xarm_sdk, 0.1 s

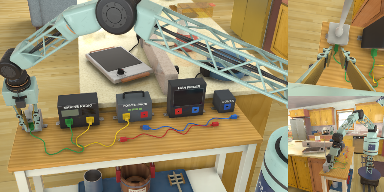R 949 -532 67, 0 -25 -97, -100 1 0, 28. Base. Camera 694 669 916, -17 -83 -53, -98 19 1
arm.set_servo_cartesian([948.9, -532.4, 67.4, -179.7, -14.4, -90.8])
arm.set_gripper_position(136)
base.move(0.0, 0.0, 0.0)

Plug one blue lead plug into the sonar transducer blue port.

arm.set_servo_cartesian([943.4, -519.0, 88.0, -180.2, -14.3, -96.0])
